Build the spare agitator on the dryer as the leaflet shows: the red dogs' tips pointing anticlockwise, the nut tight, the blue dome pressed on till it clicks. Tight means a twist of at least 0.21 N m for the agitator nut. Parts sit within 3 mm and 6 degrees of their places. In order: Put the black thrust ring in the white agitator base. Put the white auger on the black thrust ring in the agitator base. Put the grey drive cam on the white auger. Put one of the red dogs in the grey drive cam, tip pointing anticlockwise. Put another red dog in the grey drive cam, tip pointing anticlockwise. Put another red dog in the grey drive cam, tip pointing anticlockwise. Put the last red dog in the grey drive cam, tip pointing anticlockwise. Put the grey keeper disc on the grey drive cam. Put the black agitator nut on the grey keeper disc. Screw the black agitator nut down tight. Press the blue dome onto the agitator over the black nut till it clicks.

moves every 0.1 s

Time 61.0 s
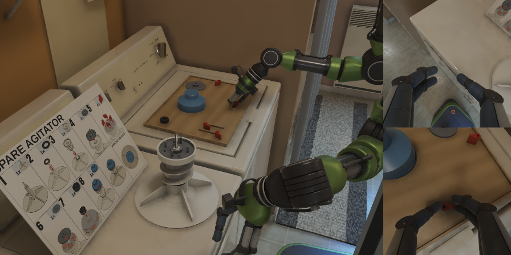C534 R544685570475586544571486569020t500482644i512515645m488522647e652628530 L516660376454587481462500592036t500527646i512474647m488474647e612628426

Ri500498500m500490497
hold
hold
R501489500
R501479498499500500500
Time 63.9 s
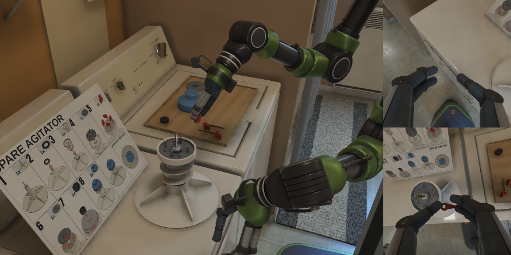C534 R503632460458590508539510592019t500481645i512514645m488522647e605618513 L516660376454587481462500592036t500527646i512474647m488474647e612628426

R486486449521501498500
R488492456520501498500
R492504468515501499500
R496516481509500499500
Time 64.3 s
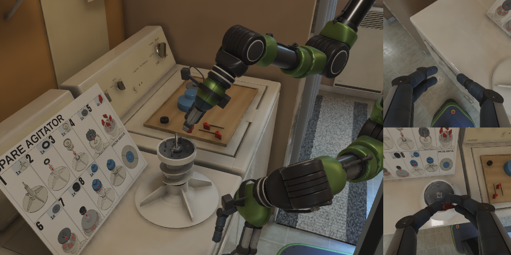C534 R498631446460587529540488591019t500481645i512514645m488521647e594606497 L516660376454587481462500592036t500527646i512474647m488474647e613628426

R500521492504500500500
R501518498
R501511500
hold
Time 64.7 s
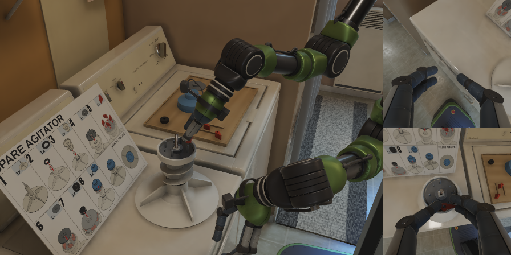C534 R498637445461587531540486591019t500481645i512514645m488521647e594605495 L516660376454587481462500592036t500527646i512474647m488474647e613628426

hold
hold
hold
hold
hold
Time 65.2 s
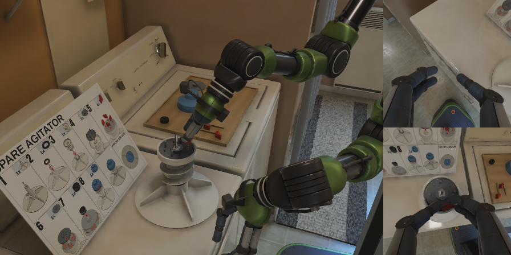C534 R498637444460587531540486591019t500481645i512514645m488521647e594605495 L516660376454587481462500592036t500527646i512474647m488474647e613628426

R502499502
R502499502
hold
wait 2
R501501501501503499500
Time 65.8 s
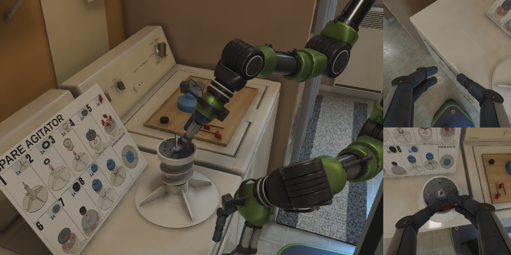C534 R498637445460587531540486591019t500481645i512514645m488521647e594606495 L516660376454587481462500592036t500527646i512474647m488474647e613628426

R500503500502507499500
R500504499502508499500
R500505499501507499500
R501506500501505499500
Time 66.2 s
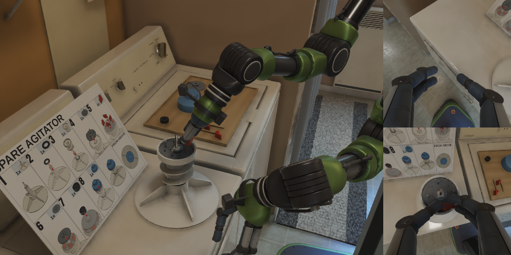C534 R497638445464587535547484587019t500481645i512514645m488521647e593603493 L516660376454587481462500592036t500527646i512474647m488474647e613628426

R501506501
R502506501500502500500i500499500m500489496
R502505501
R501505501500501500500
